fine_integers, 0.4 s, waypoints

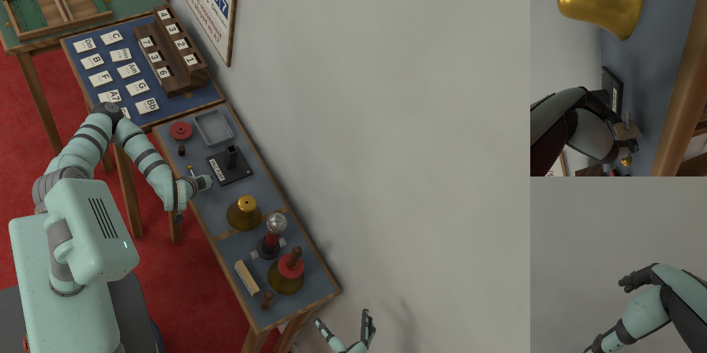R 542 -250 369, 20 93 -31, 98 -20 6, 81, tips 13 -10 103, 18 89 104, 3 90 105. L 430 326 24, -1 64 -77, -100 -2 0, 8, tips 13 -23 104, 14 -50 105, 5 -37 55. Base. Camera 167 -432 1416, 28 44 -85, 92 -36 12
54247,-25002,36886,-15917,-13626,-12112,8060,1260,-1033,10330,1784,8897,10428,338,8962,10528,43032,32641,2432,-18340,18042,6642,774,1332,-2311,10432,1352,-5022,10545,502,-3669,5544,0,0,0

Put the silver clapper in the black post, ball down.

54232,-25031,36890,-15916,-13632,-12120,8060,1258,-1031,10331,1784,8896,10429,337,8961,10529,44277,32986,6711,-19424,18931,5327,0,1333,-3313,10180,1454,-4062,10186,502,-3721,5350,3,4,0
